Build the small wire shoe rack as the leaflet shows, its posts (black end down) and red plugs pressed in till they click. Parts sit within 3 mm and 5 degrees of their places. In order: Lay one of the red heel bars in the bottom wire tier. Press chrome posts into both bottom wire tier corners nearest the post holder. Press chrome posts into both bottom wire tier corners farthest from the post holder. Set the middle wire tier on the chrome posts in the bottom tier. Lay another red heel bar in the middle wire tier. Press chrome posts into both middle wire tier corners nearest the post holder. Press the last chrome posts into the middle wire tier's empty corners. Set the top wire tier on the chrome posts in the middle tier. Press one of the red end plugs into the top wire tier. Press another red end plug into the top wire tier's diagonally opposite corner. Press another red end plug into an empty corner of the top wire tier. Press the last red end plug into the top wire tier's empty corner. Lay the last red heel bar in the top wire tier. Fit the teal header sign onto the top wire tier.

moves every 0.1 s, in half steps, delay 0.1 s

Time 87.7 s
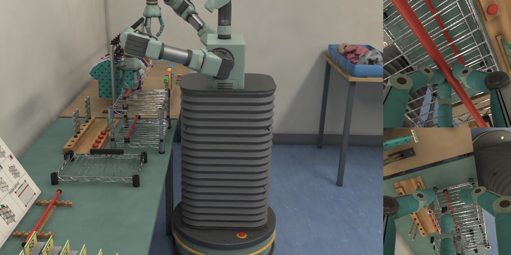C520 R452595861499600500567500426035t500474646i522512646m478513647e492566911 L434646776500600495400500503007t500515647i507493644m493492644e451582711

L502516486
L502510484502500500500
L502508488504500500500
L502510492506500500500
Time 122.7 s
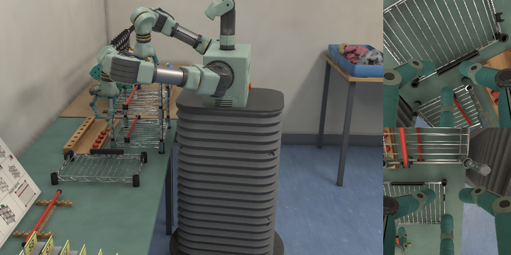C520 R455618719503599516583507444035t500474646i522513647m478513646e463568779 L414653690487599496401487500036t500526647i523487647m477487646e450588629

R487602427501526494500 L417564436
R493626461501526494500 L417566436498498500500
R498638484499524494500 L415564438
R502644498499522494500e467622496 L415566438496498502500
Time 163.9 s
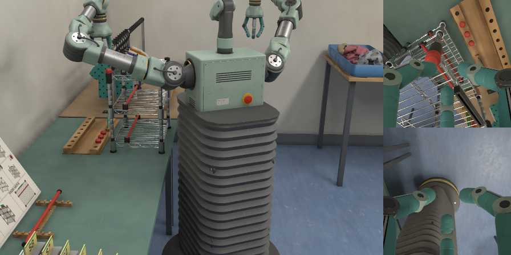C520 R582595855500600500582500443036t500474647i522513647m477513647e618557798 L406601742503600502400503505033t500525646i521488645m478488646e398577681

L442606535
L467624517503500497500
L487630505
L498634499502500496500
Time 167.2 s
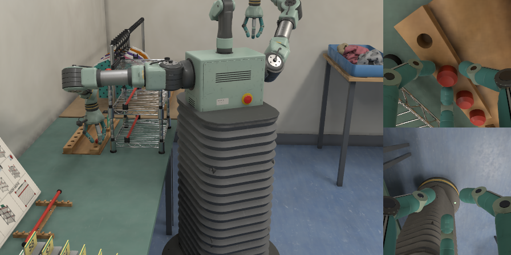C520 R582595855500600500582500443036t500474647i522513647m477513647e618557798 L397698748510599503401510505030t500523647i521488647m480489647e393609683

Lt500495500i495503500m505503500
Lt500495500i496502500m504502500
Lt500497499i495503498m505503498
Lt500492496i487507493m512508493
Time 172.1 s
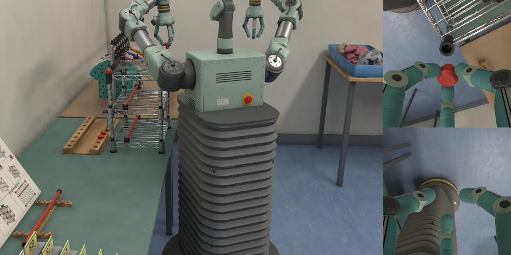C520 R582595856500600500582500443036t500474647i522513647m477513647e618557798 L476599818508600502400508504021t500520646i516491646m484491646e441564759

hold
L499498497
hold
hold
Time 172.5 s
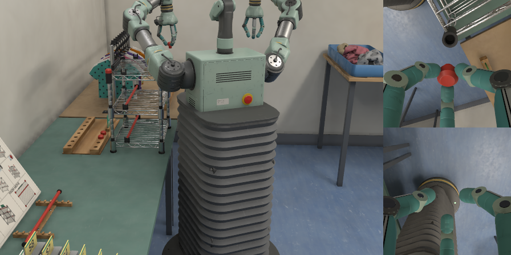C520 R582595855500600500582500443036t500474647i522513647m477513647e618557798 L477599819509600503400508504021t500520646i516491646m484491646e441564759

L493514486
L485528474
L478542465
L478544463500500500500
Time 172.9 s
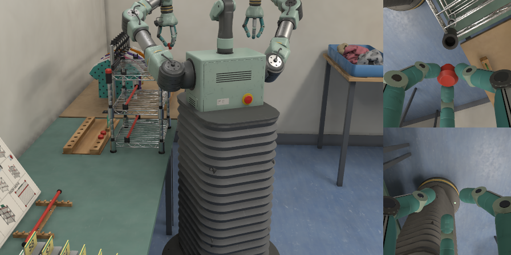C520 R583595855500600500582500443036t500474647i522513647m477513647e618557798 L477601818508600503400508504021t500520646i516491646m484491646e439566759

L484540472
L492530484
L499524493
L500518496
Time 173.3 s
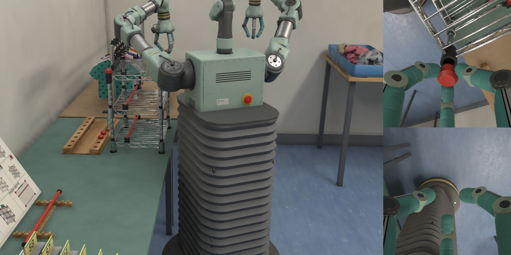C520 R582595855500600500582500443036t500474647i522513647m477513647e618557798 L474608814508600503400508504021t500520646i516491646m484491646e432572757

hold
hold
L499500497
hold
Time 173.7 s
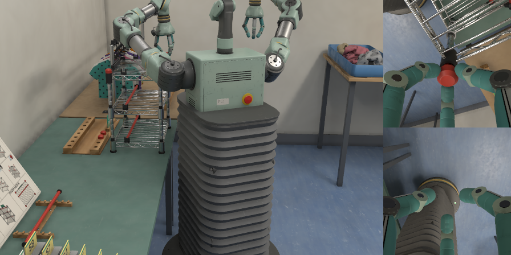C520 R582595855500600500582500443036t500474647i522513647m477513647e618557798 L474610814508600503400508504021t500520646i516491646m484491646e431573757

hold
L499504497t500482491i479512487m522512487
L500512496t500473484i469518476m532518476
L500522496i468518476m532519475
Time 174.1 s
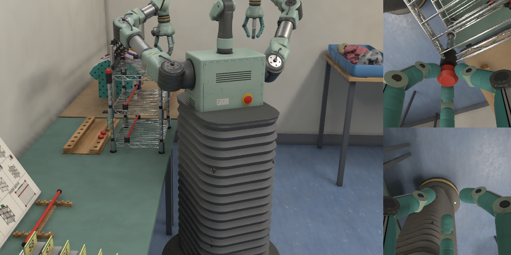C520 R582595855500600500582500443036t500474647i522513647m477513647e618557798 L474611814508600503400508504021t500519646i516492646m484491646e431573757

L500526496t500474484m532519475
L499528497i468517476
L499528497t500473483i467519473m534520472
L499530497t500470480i464521468m537522467
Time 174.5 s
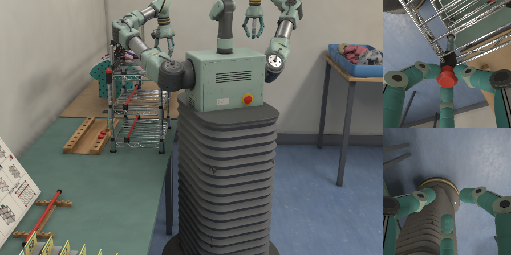C520 R582595855500600500582500443036t500474647i522513647m477513647e618557798 L474613814508600503400508504020t500518645i515491645m484491646e430575757

L499530497t500468478i461523463m540524462
L498530499t500466476i460523460m542524459
Li460523461
hold
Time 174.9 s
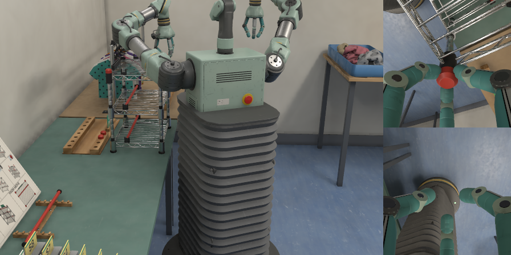C520 R582595855500600500582500443036t500474647i522513647m477513647e618557798 L474613814508600504400508504019t500517644i515491644m484491645e430576757

L501528498
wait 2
L501522498t500474484i467519473m534520472
L501518498t500490496i487508494m514508494
L501514498t500501500i500500501m500500501
L499512497t500502500i501499500m499499500
Lt500502500i502499500m498499500
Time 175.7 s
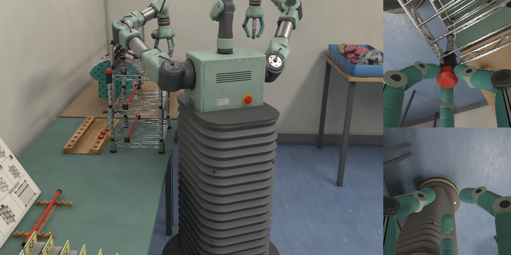C520 R582595855500600500582500443036t500474647i522513647m477513647e618557798 L474614814508600503400508504023t500519645i516491646m483490646e430576757

Lt500502500i502499500m498499500
Li501499500m498499500
Lt500503501
Lt500503501
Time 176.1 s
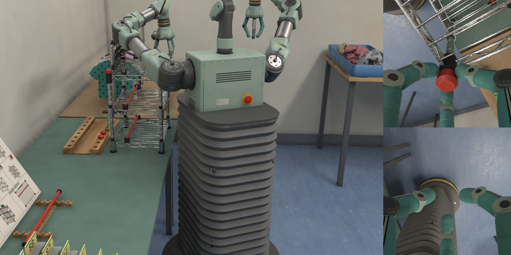C520 R582595855500600500582500443036t500474647i522513647m477513647e618557798 L474615814508600503400508504026t500520644i518490646m481489646e430576757

Lt500503501
L499490497t500503501
L499472497t500503501
L487452490t500503501
L465438475t500501501i503499500m498499500
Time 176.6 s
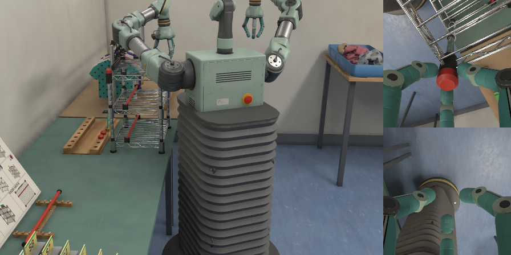C520 R582595855500600500582500443036t500474647i522513647m477513647e618557798 L474613814508600502400508504029t500524645i518489645m480488646e431574757

L437442454t500501501i504498501
L408456434t500501501m497499500
L389472422t500502501
L379482416
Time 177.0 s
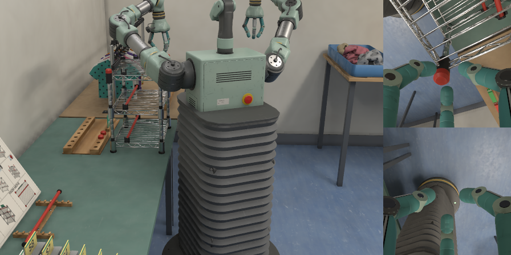C520 R583595855500600500582500443036t500474647i522513647m477513647e618557798 L466605809508600503400508504034t500525646i521488646m478487646e426569750

L379484416i501499500
L380484414
L382484414
L382484414
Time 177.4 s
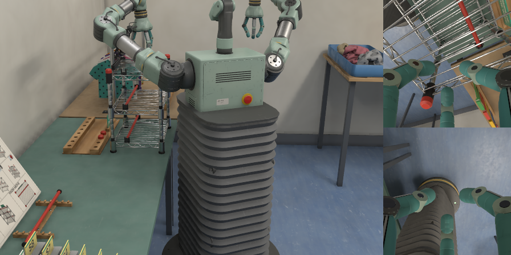C520 R582595855500600500582500443036t500474647i522513647m477513647e618557798 L446602795508600503400508504036t500526646i522487646m477487646e413569734

L379484416
L379484416
L379484416
L381484416
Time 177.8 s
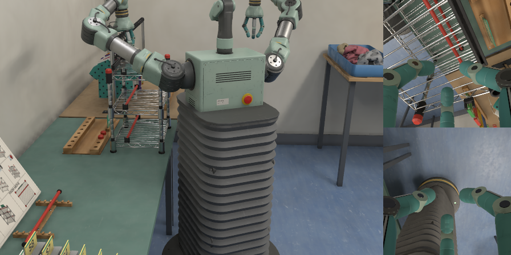C520 R582595855500600500582500443036t500474647i522513647m477513647e618557798 L427600782509600503400508504036t500526646i523487646m477487646e406569717

L383492417
L385506418500500500500
L400538428
L425578445
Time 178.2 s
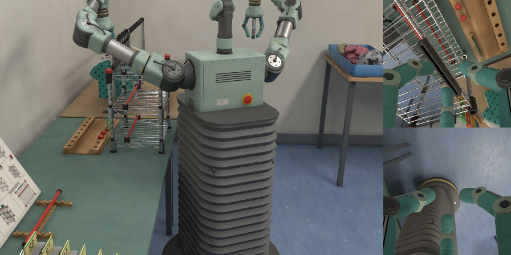C520 R582595855500600500582500443036t500474647i522513647m477513647e618557798 L405599767509600503400509504037t500526646i523487646m477487646e401571699

L454614466
L479634483
L492640492
L502642496500500500500
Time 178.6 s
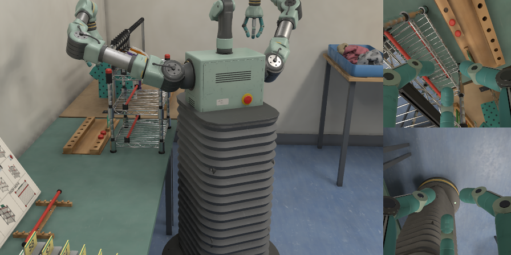C520 R582595855500600500582500443036t500474647i522513647m477513647e618557798 L396618761509600503400509504037t500526646i523487646m477487646e396584693

L503642497
L503642497
L502642496
L502644496
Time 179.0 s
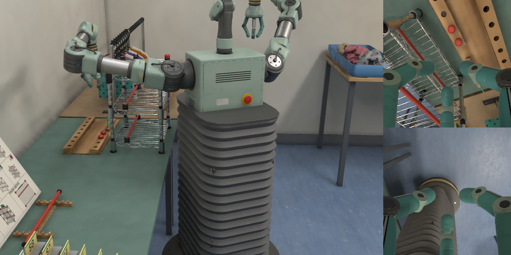C520 R582595855500600500582500443036t500474647i522513647m477513647e618557798 L396641761509600502400509504037t500526646i523487646m477487646e393595690

L502644496
L503644499
L501640498501500498500
L502636496e499536517
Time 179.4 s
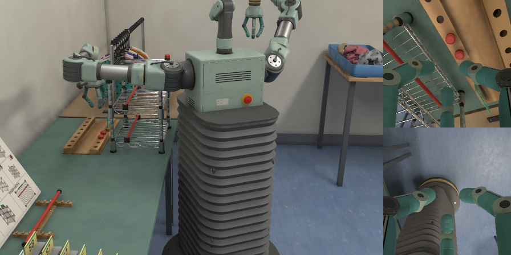C520 R582595855500600500582500443036t500474647i522513647m477513647e618557798 L396662761509600502401509504037t500526646i523487646m477487646e393602689

L502622496
L502598496
L501566498
L503532499
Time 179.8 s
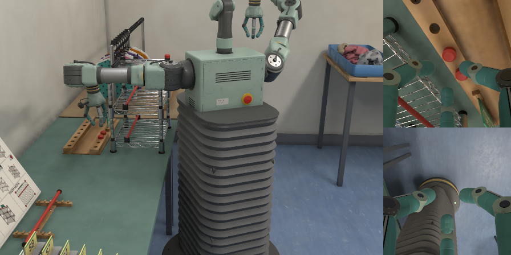C520 R582595855500600500582500443036t500474647i522513647m477513647e618557798 L396685761510599502401510504037t500526646i523487646m477487646e393609691

L503510499
hold
hold
hold
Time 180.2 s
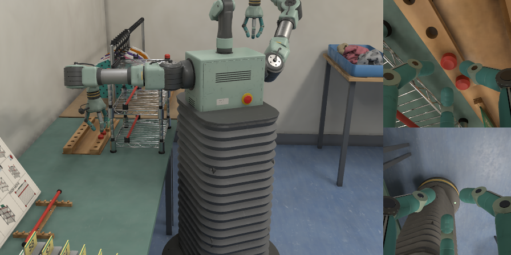C520 R582595855500600500582500443036t500474647i522513647m477513647e618557798 L396688761510599503401510504037t500526646i523487646m477487646e393609692

hold
hold
L502496501
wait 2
L504510502
L506524502502500501500
L506536500
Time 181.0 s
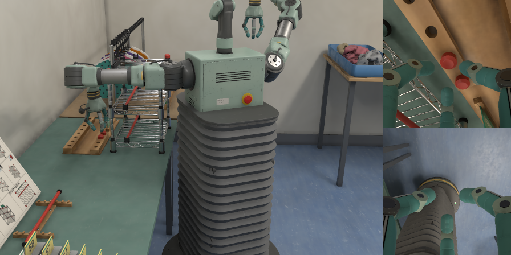C520 R582595855500600500582500443036t500474647i522513647m477513647e618557798 L397688761510599503401510504037t500526646i523487646m477487646e393609692

L503540499
L501538498
L501536498
L503524499
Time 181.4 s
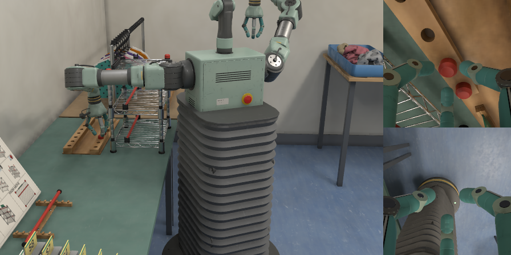C520 R582595855500600500582500443036t500474647i522513647m477513647e618557798 L397695762510599503401510504037t500526646i523487646m477487646e393612694

hold
hold
Lt500496500i497502500m503501500
Lt500492500i494504500m507504500
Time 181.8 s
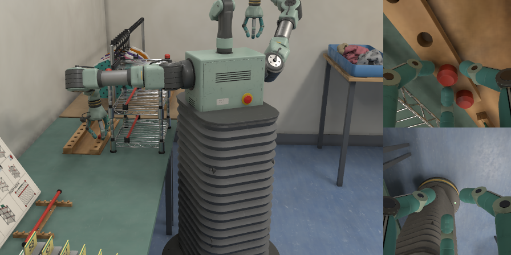C520 R582595855500600500582500443036t500474647i522513647m477513647e618557798 L397698762510599503401510504036t500526646i523487646m477487646e393613694

L501498498t500496498i495503498m505503498
Lt500490496i487508494m513507494
Lt500485493i481511490m519511490
Lt500485494
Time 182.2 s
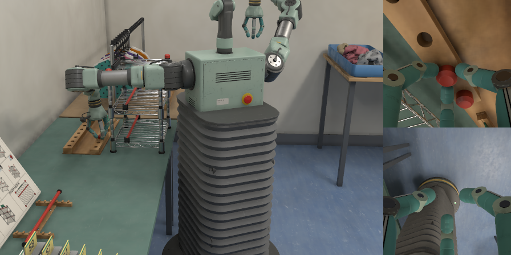C520 R582595855500600500582500443036t500474647i522513647m477513647e618557798 L397698762510599503401510504022t500520645i517491645m484491644e393613694

hold
hold
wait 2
L503488499
L503478499
